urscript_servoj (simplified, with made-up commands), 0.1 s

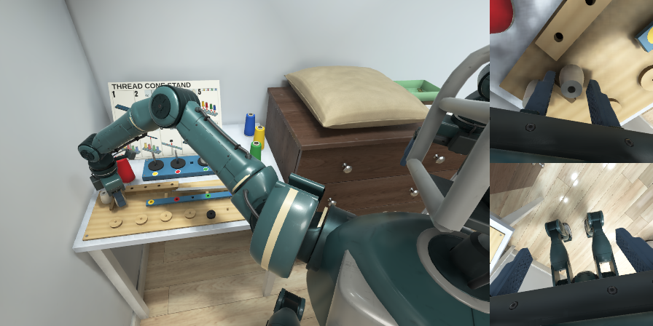R joints 123 19 -87 100 -57 97 -97, 352 -21 1063, 0 0 -100, 0 -100 0, 110. L joints 149 63 93 67 36 55 -131, 37 759 795, 0 0 -100, -34 -94 0, 42. Torso joints 283. Base. Camera -216 168 1417, 66 35 -66, 50 -87 4
right: servoj([2.1465, 0.3381, -1.5236, 1.7383, -0.9909, 1.7015, -1.6879])
right: rq_move(0)
left: servoj([2.5936, 1.1004, 1.6291, 1.1636, 0.6227, 0.9581, -2.2799])
left: rq_move(157)
set_torso([0.283])
set_base([0.000, 0.000, 0.0000])

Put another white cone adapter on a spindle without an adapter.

left: rq_move(201)
